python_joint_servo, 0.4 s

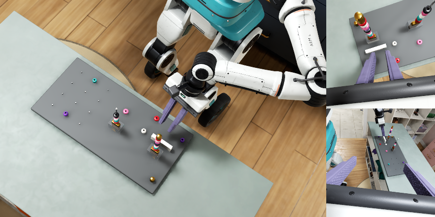R joints 80 91 -47 103 -36 88 -54, 365 -299 387, 21 80 -57, 98 -18 10, 128. L joints 94 54 -98 116 -111 74 66, 508 230 105, 39 0 -92, 1 -100 0, 27. Torso joints 356. Camera 961 460 1344, -35 -20 -91, -69 72 11
right.servo_j([1.398, 1.580, -0.817, 1.800, -0.624, 1.531, -0.948])
right.gripper.move(0.128)
left.servo_j([1.641, 0.951, -1.713, 2.026, -1.941, 1.297, 1.148])
left.gripper.move(0.027)
torso.move(0.356)

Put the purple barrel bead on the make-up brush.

right.servo_j([1.399, 1.579, -0.817, 1.800, -0.625, 1.531, -0.947])
left.servo_j([1.544, 1.068, -1.772, 2.226, -2.314, 1.336, 1.528])
left.gripper.move(0.026)
